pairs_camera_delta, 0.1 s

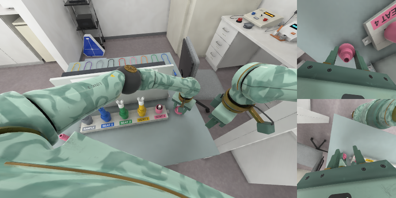R 240 82 415, 0 57 82, -77 53 -37, 40. L 186 63 672, 0 57 82, -79 -51 35, 49. Base. Head 20 55. Camera 617, 0 -57 -82

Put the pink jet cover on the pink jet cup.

R: position x=-1 y=+0 z=+0 | L: position x=-27 y=-18 z=-29 rotation rx=+0.0 ry=-2.9 rz=-4.1 grip=-10 | base forward=+0 left=+0 turn_left=+0.0
